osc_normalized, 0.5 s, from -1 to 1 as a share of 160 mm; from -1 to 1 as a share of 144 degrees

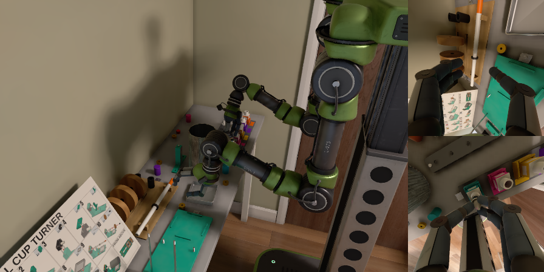R 434 -238 915, -3 -10 -99, -34 -93 11, 4, tips 0 -11 145, 12 11 146, -12 9 146. L 507 202 929, 71 0 -71, -71 0 -71, 47, tips 0 33 145, 12 -31 147, -12 -31 147. Base. Camera 157 1104 1751, 25 -81 -53, -95 -30 2

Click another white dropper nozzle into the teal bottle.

[-0.005, -0.014, -0.037, 0.003, 0.002, 0.000, 1.00, 0.000, 0.000, 0.000, 0.000, 0.000, 0.000, 0.000, 0.000, 0.000, 0.000, 0.000, 0.000, 0.000, 0.000, 0.000, 0.25, 0.000, 0.000, 0.000, 0.000, 0.000, 0.000, 0.000, 0.000, 0.000, 0.000, 0.000, 0.000]
